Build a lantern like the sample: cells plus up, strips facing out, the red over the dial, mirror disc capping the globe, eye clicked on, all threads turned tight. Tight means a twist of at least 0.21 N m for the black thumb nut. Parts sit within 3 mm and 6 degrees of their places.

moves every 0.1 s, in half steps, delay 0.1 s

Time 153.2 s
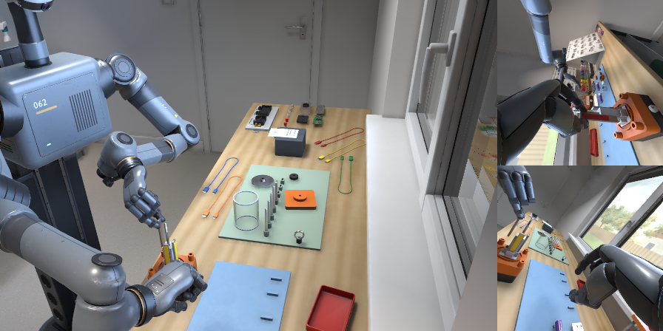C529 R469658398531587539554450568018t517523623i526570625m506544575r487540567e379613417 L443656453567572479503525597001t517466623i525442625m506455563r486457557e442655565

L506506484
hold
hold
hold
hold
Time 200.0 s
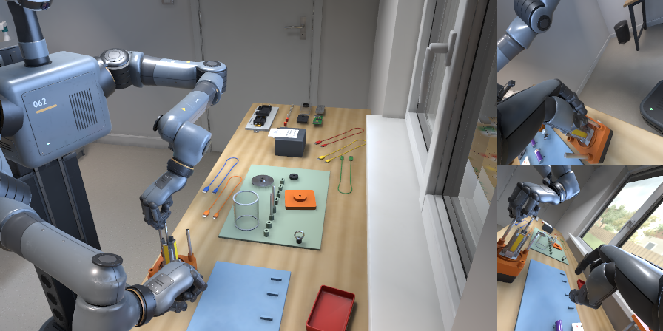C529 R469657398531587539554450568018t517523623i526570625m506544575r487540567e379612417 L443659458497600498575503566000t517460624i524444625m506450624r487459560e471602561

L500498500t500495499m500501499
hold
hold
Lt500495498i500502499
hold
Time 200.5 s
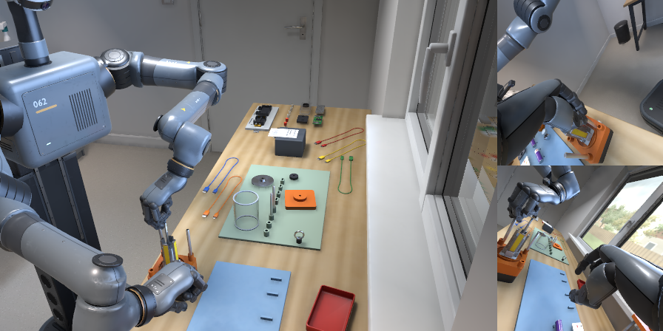C529 R469658398531587539554450568018t517523623i526570625m506544575r487540567e379612417 L444659458497600498575503566000t517459624i524444625m506450623r487459560e471602561

hold
L498496501t500496499m500501500
L498492501
hold
hold
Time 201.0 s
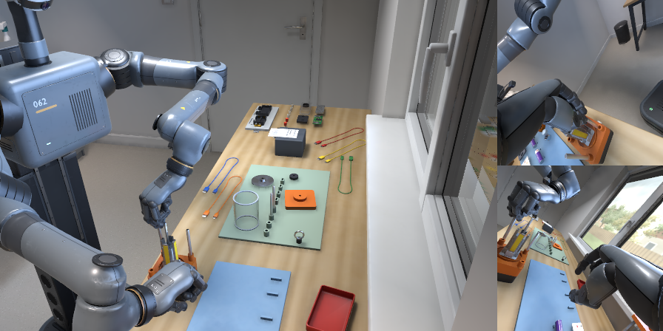C529 R469658398531587539554450568018t517523623i526570625m506544575r487540567e379612417 L443658458497600498575503566000t517458623i524444624m506450624r487459560e471602561

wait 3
L503500501501500502500
L504498503504500505500
L503502501504500505500
L502506499504500503500
L500512500
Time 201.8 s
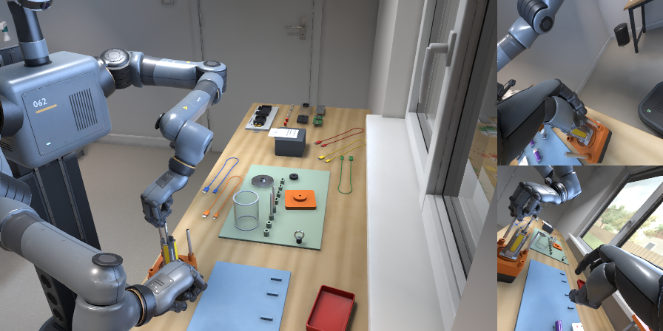C529 R469657398531587539554450568018t517523623i526570625m506544575r487540567e379612417 L444658458495600500575504566000t517458623i524444624m506450624r487459560e471602560

L500512500
L498512501
L499510503
L498512501
L500512500
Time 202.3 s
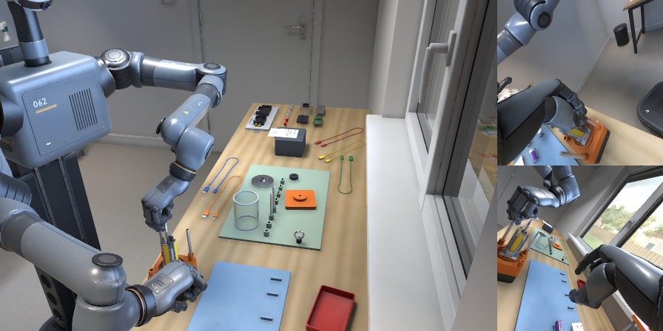C529 R469657398531587539554450568018t517523623i526570625m506544575r487540567e379612417 L444661459494600501575503566000t517458623i524444624m506450624r487459560e471604560

L500510500
L500510500
L500508500
hold
hold
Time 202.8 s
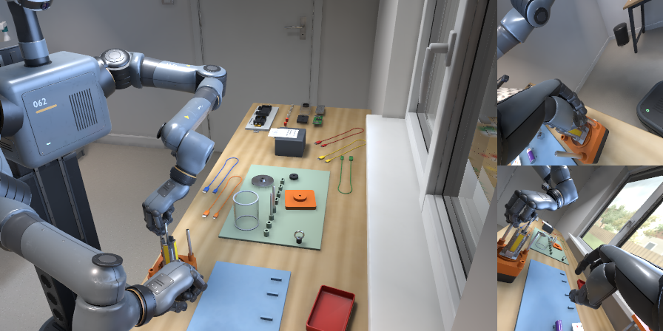C529 R469657398531587539554450568018t517523623i526570625m506544575r487540567e379612417 L444664458494600501575503566000t517458623i524444624m506450624r487459560e471605559

hold
Lt500498499i500502500m500499500r500500501
Lt500503500i500498500m500494501r500501503
Lt500509500i501495500m500489501r500501505
Lt500511501i501494500m500488501r500501505
Lt500509500i500495499m500489500
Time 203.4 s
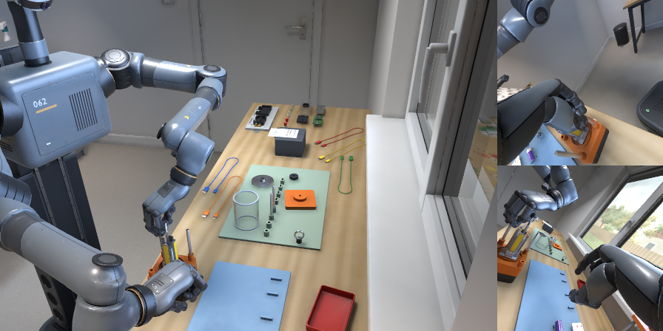C529 R469657398531587539554450568018t517523623i526570625m506544575r487540567e379612417 L444664458494600501575503566005t517463623i525440625m506444624r487460564e471605559

Li500497500m500494500
Li500499500m500499500
hold
hold
hold
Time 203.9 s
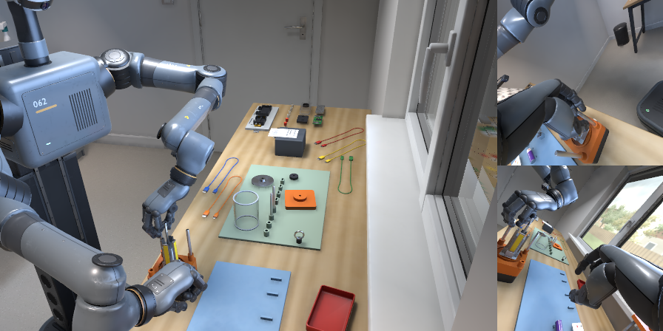C529 R469657398531587539554450568018t517523623i526570625m506544575r487540567e379612417 L444664458494600501575503566017t517470623i525436625m506436625r487460566e471605559

L500486500
L504470503500498500500
L515458513499488498500
L532458525499476498500e506464548
L557474544500458500500
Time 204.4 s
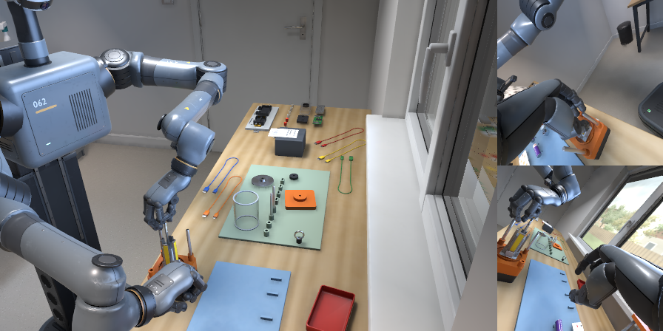C529 R469658398531587539554450567018t517523623i526570625m506544575r487540567e379612417 L446657460495600501571503570017t517470623i525436625m506436625r487460566e471603562

L575492559500444500500
L583504566499438498500
L584510568501436497500
L583512566502436499500
L582514565502436499500
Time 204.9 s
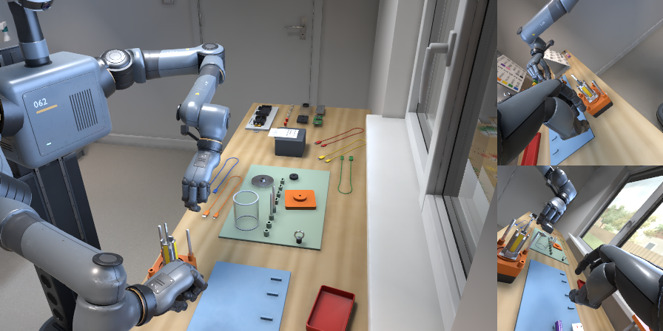C529 R469657398531587539554450568018t517523623i526570625m506544575r487540567e379613417 L467656476497600498525502597017t517470623i525436625m506437625r487460566e469595585

L584516564501436497500
L584516564501436497500e474484552
L585518565502436499500
L584518564504436498500
L584520564504436498500
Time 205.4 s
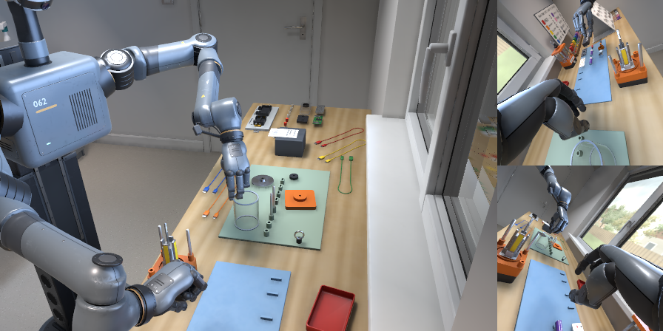C529 R469657398531587539554450568018t517523623i526570625m506544575r487540567e379612417 L490661494498600498466501594017t517470623i525436625m506437625r487460566e462591601

L584520564503436496500
L582522563504438498500
L576522556502444499500
L558518541502458499500
L534514524502474499500
